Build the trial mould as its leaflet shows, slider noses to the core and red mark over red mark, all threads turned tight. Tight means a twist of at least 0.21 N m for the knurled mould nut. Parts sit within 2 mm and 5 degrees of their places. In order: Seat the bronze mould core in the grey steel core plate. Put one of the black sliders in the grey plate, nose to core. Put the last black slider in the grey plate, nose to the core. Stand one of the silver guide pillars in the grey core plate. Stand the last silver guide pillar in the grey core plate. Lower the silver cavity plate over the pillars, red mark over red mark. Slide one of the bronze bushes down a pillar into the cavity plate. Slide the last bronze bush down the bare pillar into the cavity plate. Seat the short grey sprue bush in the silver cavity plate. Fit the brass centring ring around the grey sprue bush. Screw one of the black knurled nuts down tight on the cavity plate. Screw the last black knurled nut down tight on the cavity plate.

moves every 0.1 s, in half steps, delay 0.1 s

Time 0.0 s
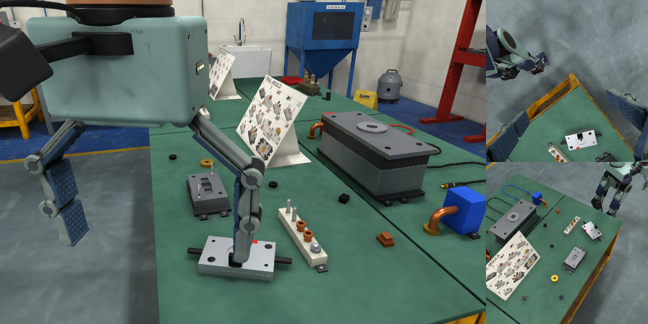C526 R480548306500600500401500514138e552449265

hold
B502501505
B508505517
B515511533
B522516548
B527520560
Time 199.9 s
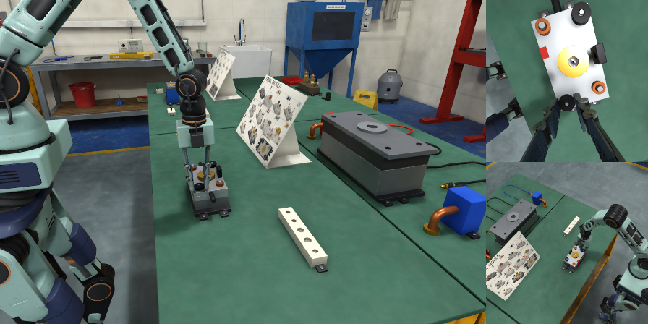C526 R466615453501600500599499513028e419471458

R497506497498606501500
R497504497498582501500
R497504497498554501500
R497506497500544500500
R497506497500540500500
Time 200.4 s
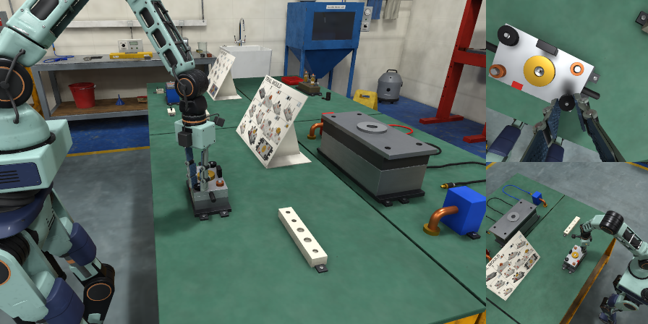C526 R466615453500600500581500441028e416474467

R499506498498540501500
R499504498498540501500
R500500500500500500500
hold
hold
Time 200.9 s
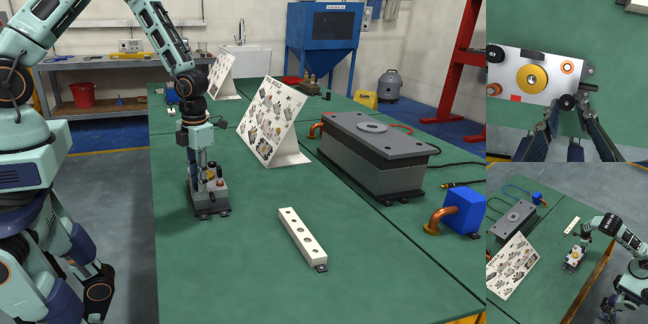C526 R466615453500600500567500425028e416475469

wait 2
R500500500500498500500
R500500500500508500500
R500500500500516500500
R500500500500516500500
hold
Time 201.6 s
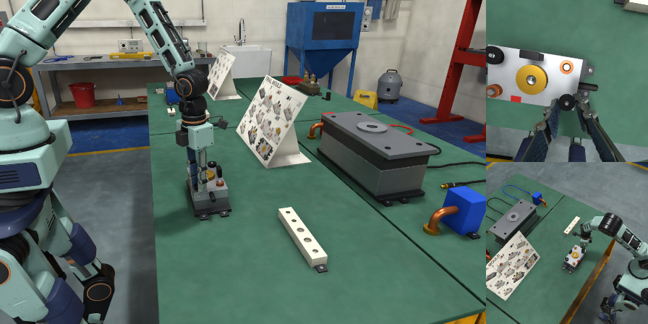C526 R466615453500600500563500422028e416475470

hold
R500500500500504500513
hold
hold
R500500500
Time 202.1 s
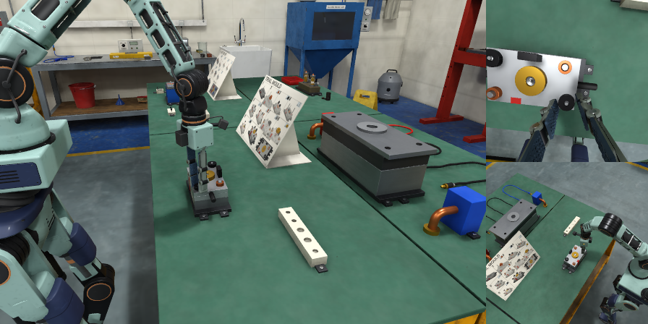C526 R466615453500600500561500421041e416475470

hold
hold
R500496500
R500490500
R500482500
R500468500
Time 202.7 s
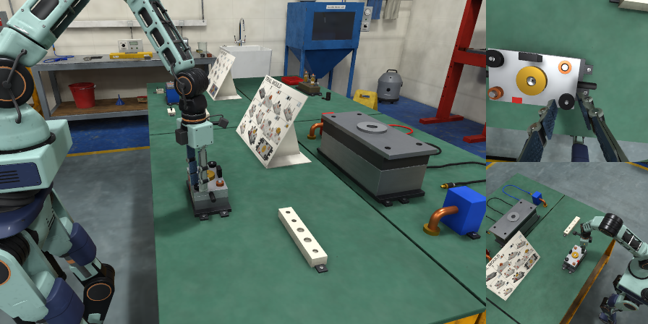C526 R466613453500600500561500420041e415474470

R499452498
R494434500
R489422496
R478420496498498501500
R468426493
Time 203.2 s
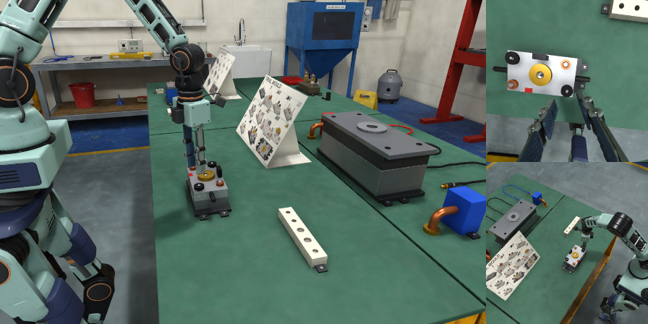C526 R464597452501600500561500420041e405466468

R460448490
R458470489
R468490493
R479502497
R490504498
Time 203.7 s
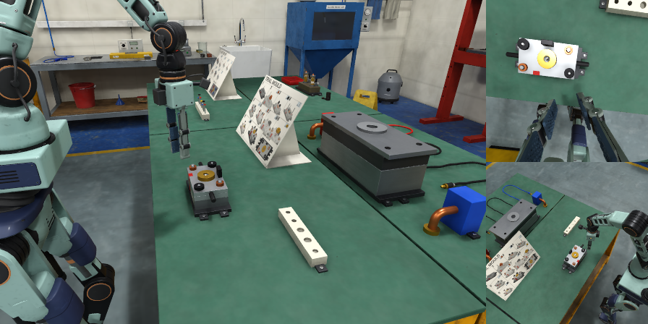C526 R455587450500600500561500421041e391457461

hold
hold
hold
hold
hold
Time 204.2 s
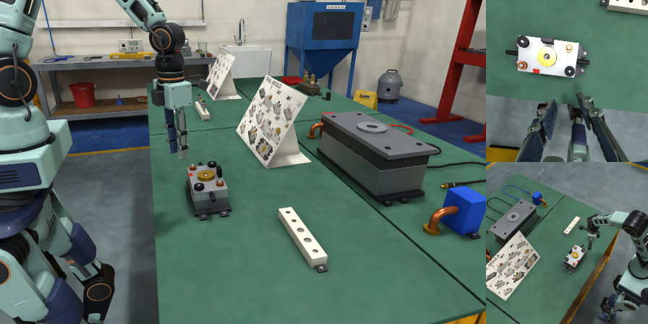C526 R454587450500600500561500421041e391457460

hold
hold
hold
hold
hold
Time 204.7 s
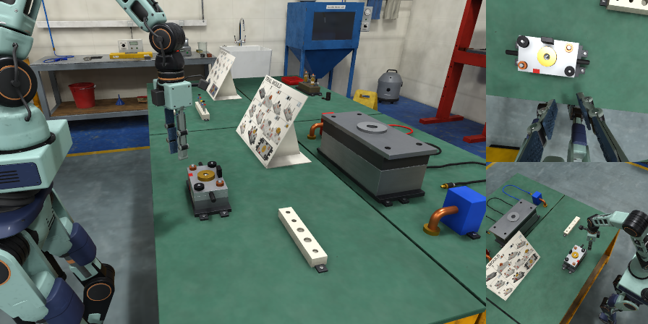C526 R454587450500600500561500421041e391457460

done
